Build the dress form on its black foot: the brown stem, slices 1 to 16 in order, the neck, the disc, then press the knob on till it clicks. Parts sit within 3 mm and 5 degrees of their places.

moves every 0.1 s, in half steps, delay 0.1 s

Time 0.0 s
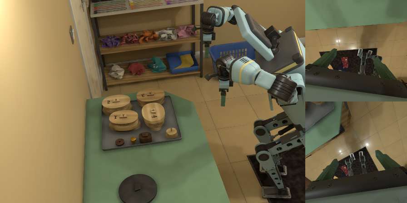C538 R558771716500600500517500599110e607740771 L566782612500600500516500599110e618728555

hold
R500496500 L500496500
R502484500e490508500 L500486500e504484502
R502470498e484506499 L502472500e508468504
R500460500e486496497 L502460500e508458504
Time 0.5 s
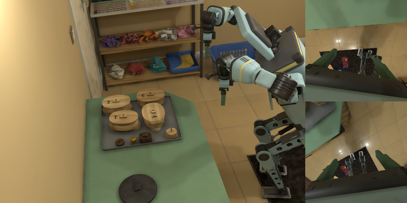C538 R559768716500600500516500599110e606740771 L566780612500600500516500599110e619727556

R500452500500500502500e490486492 L500452500e508454504
R500448500e492478490 L500448500500500502500e508452506
R500452500e494474490 L500452500e506454504
R500458500e498470492 L500456500e504456504
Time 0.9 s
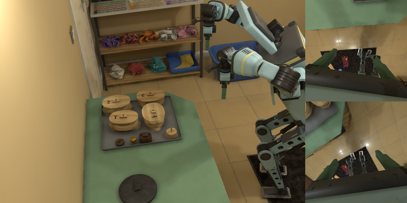C538 R559758716499600500517500599110e603737770 L566769612499600500516500599110e620717557

R500460500e500468494 L500458500e504456504
R500458500e502464494 L500460500e504456504
R500456500e504460494 L500458500e504456504
R500458500e504458494 L500458500e504456504
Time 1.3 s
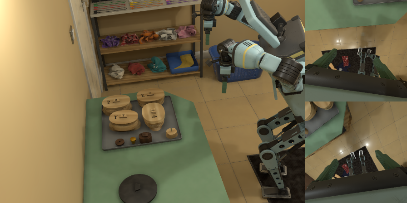C538 R559748716499600500517500599110e603731769 L566760612499600500516500599110e621708558

R500458500e504458494 L500456500e504456504
R500456500e506456494 L500454500e504454504
R500456500e506456494 L500456500e504454504
R500460500e506458496 L500460500e502456504
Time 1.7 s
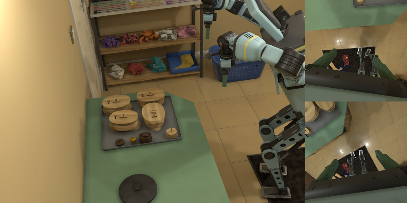C538 R559739716500600500517500599110e604721767 L566750612499600500516500599110e622698558

R500464500e506460496 L498462500e502456504
R498470500e504464498 L498470500e500458504
R498484500e502474500 L498484500500500498500e498468502
R498496500500500498500
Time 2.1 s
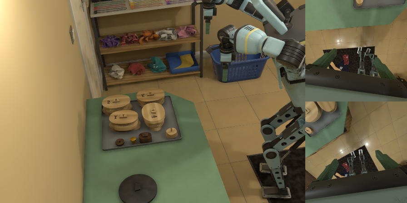C538 R559732716500600500516500599110e605713766 L566743612499600500516500599110e623689559

R498504502
L500500500
hold
hold
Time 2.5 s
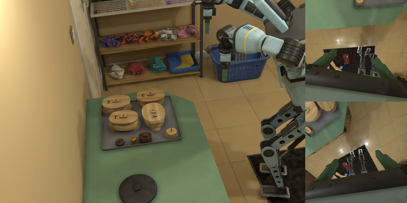C538 R558732716501600500516500599110e605712766 L566744612500600500516500599110e622687560

B500500499
B503503493
B508508483
B514514471
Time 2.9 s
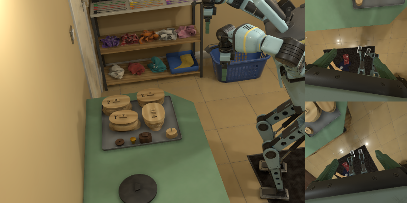C538 R559732717500600500518500598110e606712767 L565743614499600500517500598110e621687560

B520519460
B525523450
B529526441
B532529434
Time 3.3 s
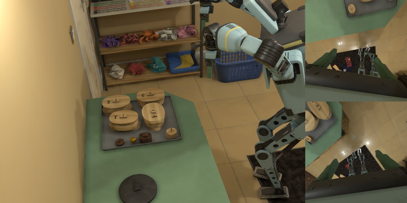C538 R555732725500600500530500595110e608712769 L548743622500600500530500595110e600687561

B535532429
B537533426
B539534423
B539534423
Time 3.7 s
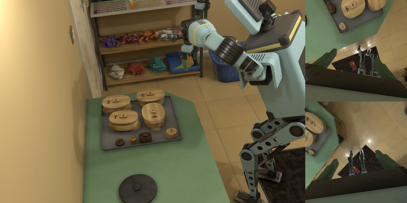C538 R552732740500600500550500587110e613712771 L522743641500600500550500587110e562687570

B538533424
B535531429
B533530433
B529527441
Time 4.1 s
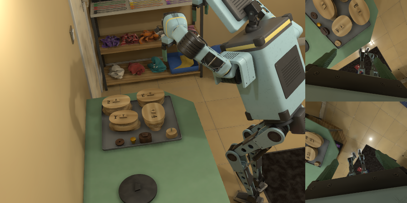C538 R552732757500600500568500574110e619712773 L501743666500600500568500574110e524687589

B525523448
B520518459
B515514469
B509509481
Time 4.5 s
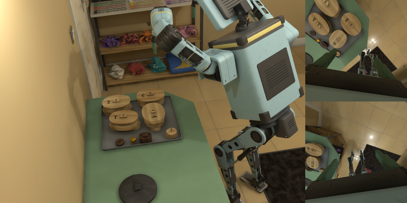C538 R554732767500600500578500563110e623712774 L491743685500600500577500563110e500687606

hold
hold
hold
hold
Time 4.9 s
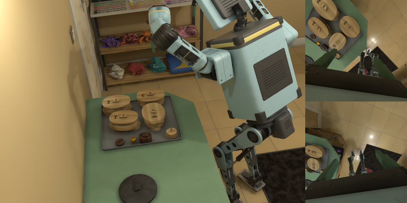C538 R555732769500600500579500561110e624712774 L490743688500600500579500562110e495687611

hold
hold
hold
hold
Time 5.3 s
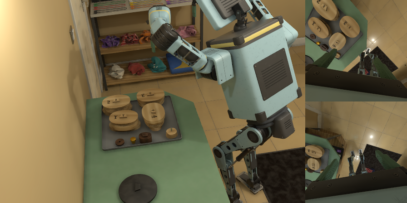C538 R555732769500600500579500561110e624712774 L490743688500600500579500562110e496687610

L484514479500498500460
L465528456500496500460
L451538433500490500460
L445542419500482500460
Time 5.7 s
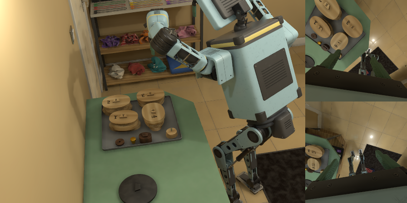C538 R555732769500600500579500561110e624712774 L485747682500600500577500563081e494690606

L445544414500476500468
L449546415500472500500
L455550415499470501500
L461554418499470501500
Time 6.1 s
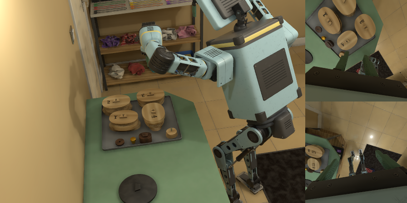C538 R555732769500600500579500561110e624712774 L474757663500600501564499577042e490704589

L469552432500474500500e496592445
L478548446499480499500e510550459
L480546452497482500500e526504466
L482554445499478501500e544468465
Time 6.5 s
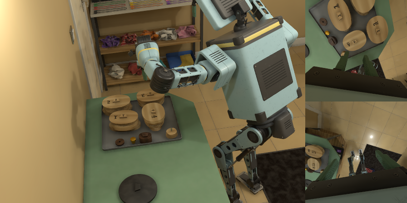C538 R555732769500600500579500561110e624712774 L468768649501600501550499587042e490722577

L480568435499472501500e551460463
L479580428500470500500e545470469
L480586429500470500500e537478477
L483588432500470500500
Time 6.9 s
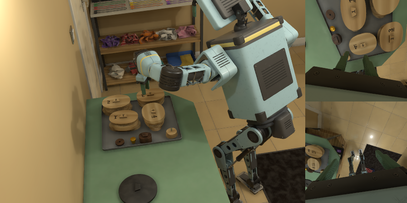C538 R555732769500600500579500561110e624712774 L463784635500600501532500595042e499716569

L487590434500468500500e518480496
L487588433500468500500
L489588435500470500500
L492592435500472500500
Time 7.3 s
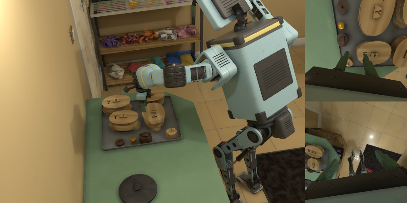C538 R555732769500600500579500561110e624712774 L461803621500600500509499600042e504712567

L493592436499478501500
L494586446499486501500
L496574459500494500500
L499552473500498500500
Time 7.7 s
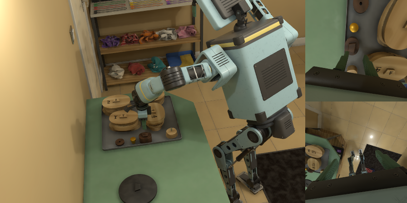C538 R555732769500600500579500561110e624712774 L459822608500600500495500600042e502715568

L500522489
hold
L500498500
hold
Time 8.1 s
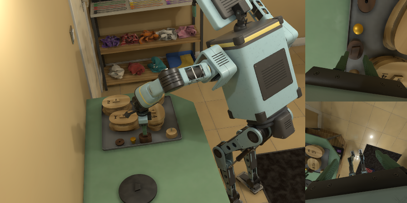C538 R555732769500600500579500561110e624712774 L459827606500600500495500600042e500718568

L497510497500498500500
L497524494
L499532493500498500500
L500530497
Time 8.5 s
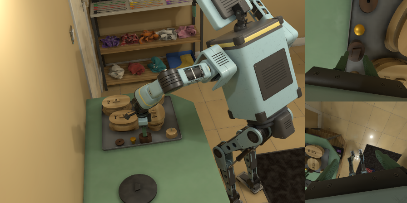C538 R555732769500600500579500561110e624712774 L459830605500600500494500600042e499719569

L500520500
hold
hold
L500500500499500501460
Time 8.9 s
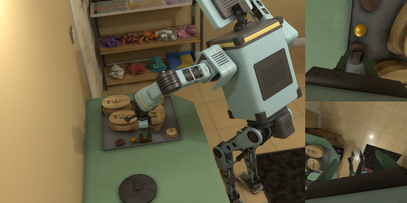C538 R555732769500600500579500561110e624712774 L459833605500600500493500600042e497721569

L500500500499500501460
L500500500500500500466
L500500500
hold
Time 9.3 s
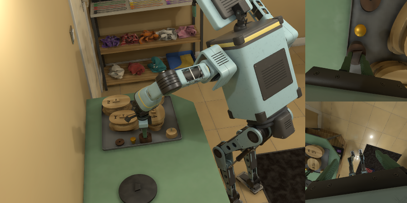C538 R555732769500600500579500561110e624712774 L459833605499600500494500600025e497721569

hold
L500498500
L500484497500498500500
L500466492
L501456467500488500500
L504456434500472500500
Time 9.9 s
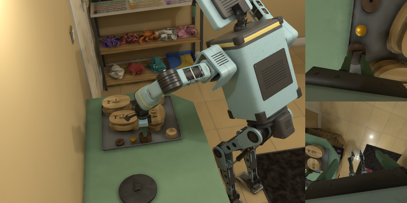C538 R555732769500600500579500561110e624712774 L459830604499600500493500600025e499719569

L506462410500456500500
L504470400500444500500e548470477
L504478397500436500500
L505484394500434500500
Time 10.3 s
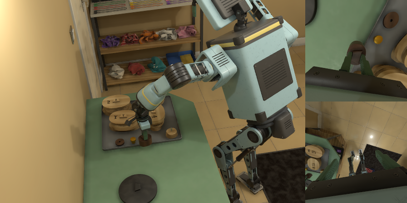C538 R555732769500600500579500561110e624712774 L460822587499600500463500593025e508710565

L505486394499434499500
L505488394499436499500
L506492395500436500500
L505496394500434500500
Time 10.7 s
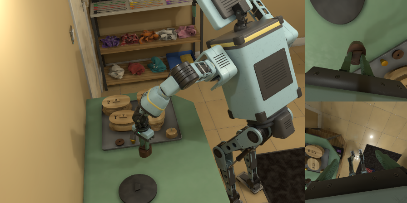C538 R555732769500600500579500561110e624712774 L461819564500600499424500565025e515708561

L506498393500434500500
L505500394499436499500
L504504394497440500500
L506508395499450501500
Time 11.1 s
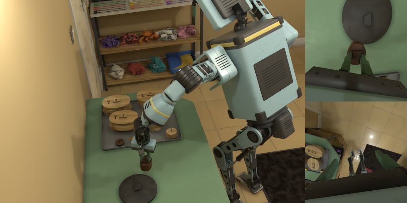C538 R555732769500600500579500561110e624712774 L463818541500600500402500521025e518712558

L506516410500466500500
L503526435
L500524460497496500500e499540487
Le504516493
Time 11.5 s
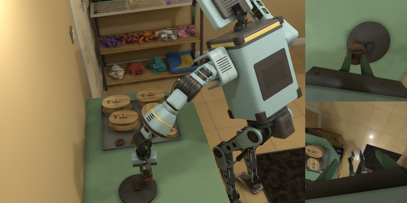C538 R555732769500600500579500561110e624712774 L464821522500600500400500495025e517721555

L503500497
hold
L500500500
hold
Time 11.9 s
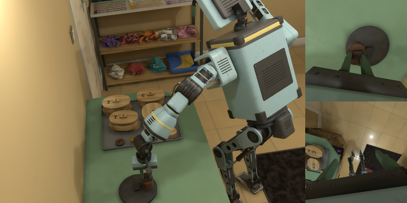C538 R555732769500600500579500561110e624712774 L465823520500600499400500494025e518723554

L493500501
L470504499503500500500
L449508497
L441510497500502500500
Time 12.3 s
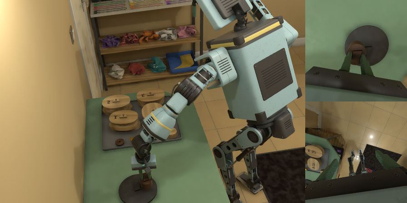C538 R555732769500600500579500561110e624712774 L462823520500600499400500494025e516725554

L448508496e469546508
L472504497
L493500499
hold
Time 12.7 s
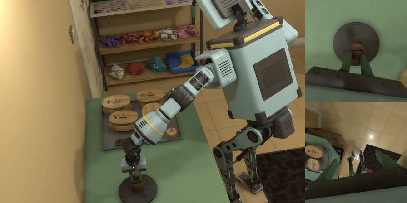C538 R554732769500600500579500561110e624712774 L452825519500600500400500495025e510734556

L500498500501500501500
hold
hold
L500504500
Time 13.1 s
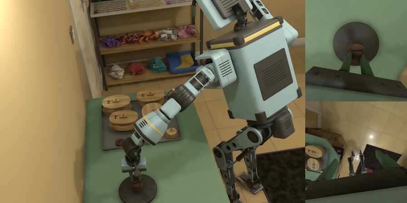C538 R555732769500600500579500561110e624712774 L452825519499600500400499495025e510734556

L500510500499500499500
L500514500
L500514500
L500514500
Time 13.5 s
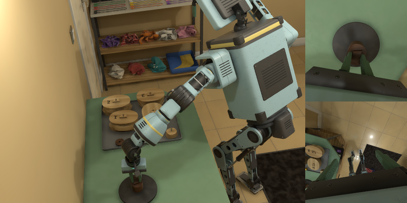C538 R555732769500600500579500561110e624712774 L452826519500600499400500495025e509735556

L500514500
L500510500
hold
hold
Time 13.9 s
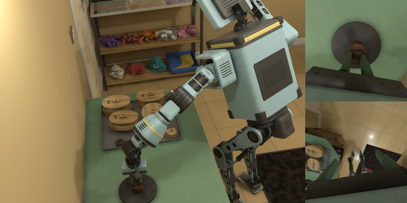C538 R555732769500600500579500561110e624712774 L452829519500600499400500495025e509737556

hold
L500504500500500500517
hold
hold
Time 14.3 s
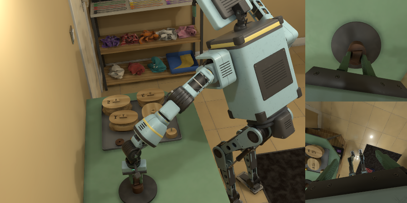C538 R555732769500600500579500561110e624712774 L452829519500600499400500495039e509737556

hold
L500486506
L497462517
L491452542500508500500
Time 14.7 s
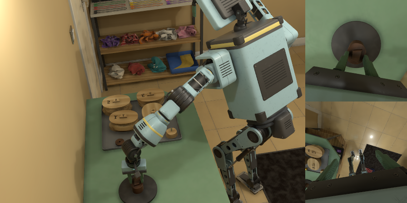C538 R555732769500600500579500561110e624712774 L452827520500600499400500495042e509736556

L486460576500518500500
L480476602501530501500
L477486607501540501500
L477492607500548500500
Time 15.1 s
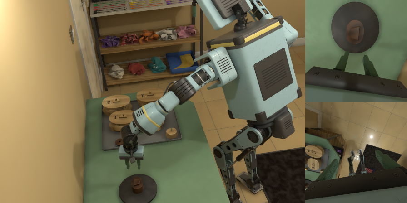C538 R555732769500600500579500561110e624712774 L448820537499600499401499512042e511725557

L480496607500550500500
L480498610501550499500
L480496607501550499500
L479496606500550500500
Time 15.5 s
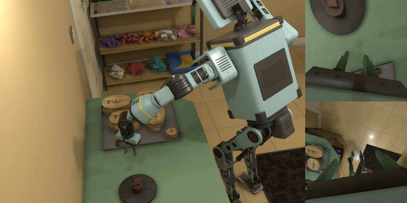C538 R555732769500600500579500561110e624712774 L443819560500600499412500547042e508721560

L480498607501550501500
L480498607501550499500
L479498609501550499500
L479498606500548500500
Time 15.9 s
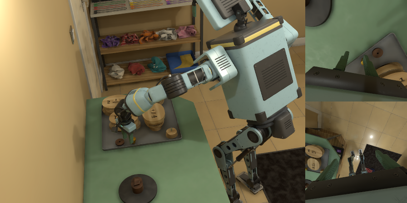C538 R555732769500600500579500561110e624712774 L439818583500600500435500576042e503723563

L479498609501550501500
L479498609501550501500
L479498606500550500500
L479500609500548500500
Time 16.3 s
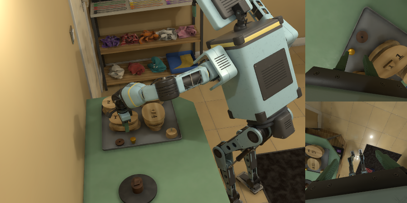C538 R555732769500600500579500561110e624712774 L434818606500600500467500594042e495730569

L479500609500546500500
L479506606500536500500
L480514605500524500500
L484526583501512501500
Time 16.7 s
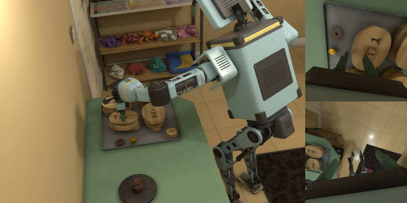C538 R555732769500600500579500561110e624712774 L429819629500600500496500600042e485742578

L490538549501504501500
L496534518
hold
L499504499
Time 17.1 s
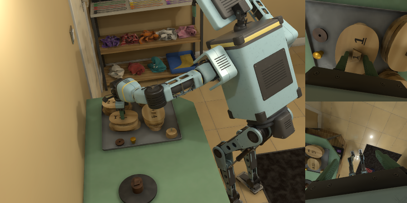C538 R555732769500600500579500561110e624712774 L427826639500600500500500600042e480752586

hold
hold
L500500500500500500460
L500500500500500500460
L500500500500500500460
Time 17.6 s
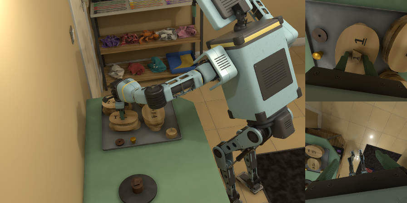C538 R555732769500600500579500561110e624712774 L427826639500600500500500600040e480753586

hold
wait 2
L500498500
L500496500
L501484499
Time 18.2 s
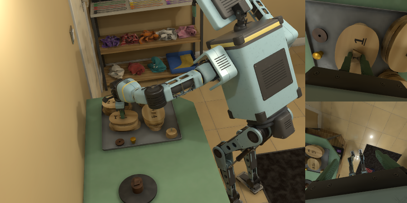C538 R555732769500600500579500561110e624712774 L427826639500600500500500600025e480753586

L501464496
L500446475500506500500
L503438441500514500500
L506438412500524500500
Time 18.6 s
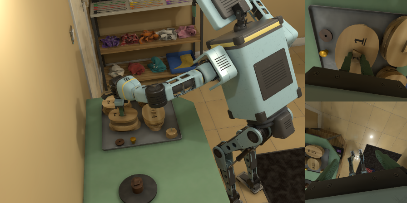C538 R555732769500600500579500561110e624712774 L427817635500600500503500600025e482749583

L507446400499538499500e538440448
L505452394499546499500
L505458397500550500500
L506464390500552500500
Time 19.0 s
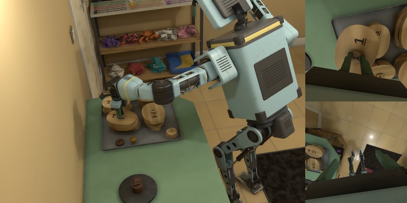C538 R555732769500600500579500561110e624711774 L429806613500600500531500595025e490736572

L507466391500550500500
L506474390499550501500
L503482387497552500500
L505494388499552499500
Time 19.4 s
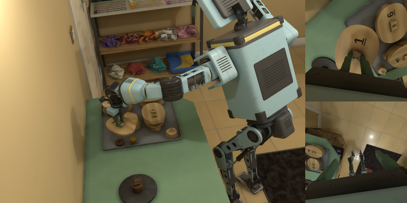C538 R555732769500600500579500561110e624711774 L430800590500600500564500577025e500727564

L506506387500552500500
L506518387499552501500
L505524388499550501500
L505530391499550501500
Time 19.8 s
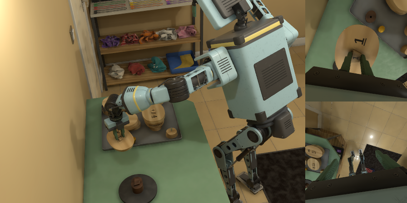C538 R555732769500600500579500561110e624711774 L432802565500600499588500547025e505726560

L506536393499552501500
L507542394497548500500
L506544395500538500500
L503544409500526500500
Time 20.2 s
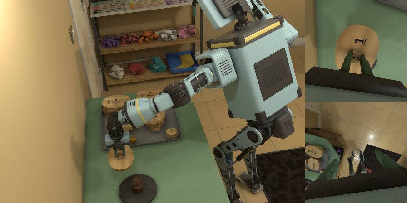C538 R555732769500600500579500561110e624711774 L433810542500600499599500514025e506731559

L502544431
L502534456497504500500
hold
L500502497
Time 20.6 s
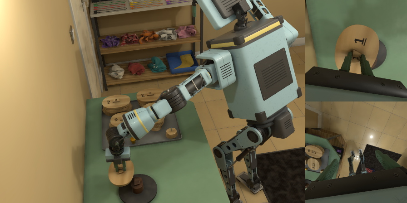C538 R555732769500600500579500561110e624711774 L434818529500600499600500505025e501740561

hold
hold
L523502489
L545506477
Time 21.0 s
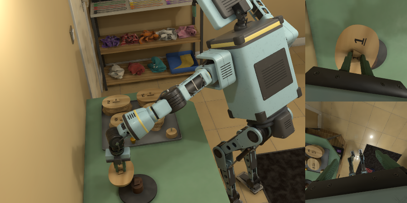C538 R555732769500600500579500561110e624711774 L434818529500600499600500505025e501740561

L564506468501500501500
L567508468
L559506469
L545506477
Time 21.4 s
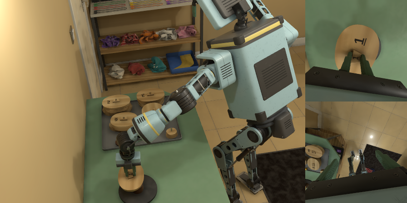C538 R555732769500600500579500561110e624711774 L448820522499600499600501505025e511737554

L527502487
L510500496
hold
hold
